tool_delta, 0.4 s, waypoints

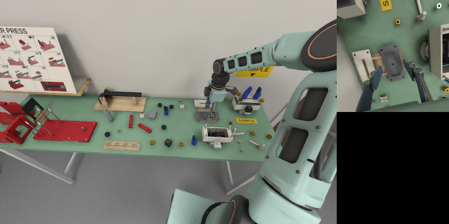R 222 604 504, -1 100 0, 1 0 -100, 69. Base. Camera 653, 0 77 64, 100 0 0

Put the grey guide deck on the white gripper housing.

R500500518500500500500
